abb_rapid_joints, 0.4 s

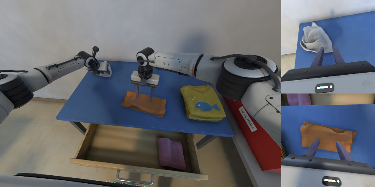R joints 88 -4 -106 52 -82 77 -116, 542 27 833, 0 0 -100, 17 99 0, 71. L joints 73 33 -84 51 65 -42 26, 754 326 832, 62 0 -78, 0 -100 0, 38. Torso joints 352. Base. Head 6 49. Camera 148 8 1318, 66 7 -75, 10 -99 0
T_ROB_R: MoveAbsJ [87.8,-3.8,-105.6,51.5,-81.8,76.5,-115.8], vmax, fine, tool0;
T_ROB_R: g_MoveTo 70.7;
T_ROB_L: MoveAbsJ [72.8,33.5,-83.9,50.9,64.5,-42.4,26.1], vmax, fine, tool0;
T_ROB_L: g_MoveTo 37.5;
Set_torso [352.1];
Set_base [0.0,0.0,0.0];
Set_head [5.8,48.7];

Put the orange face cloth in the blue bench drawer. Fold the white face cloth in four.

T_ROB_R: MoveAbsJ [84.7,-4.2,-106.8,49.8,-83.2,74.0,-117.0], vmax, fine, tool0;
T_ROB_L: MoveAbsJ [70.5,29.5,-82.8,42.9,66.3,-38.8,21.3], vmax, fine, tool0;
Set_head [5.6,48.7];
